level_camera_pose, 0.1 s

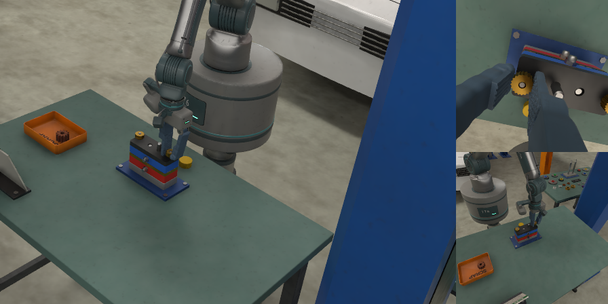R -36 1048 1518, 0 100 0, -75 0 66, 23. Base. Camera 1170, 7 56 83, 99 -12 0
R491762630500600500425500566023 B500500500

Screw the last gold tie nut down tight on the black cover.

R492762630500600500464500593000
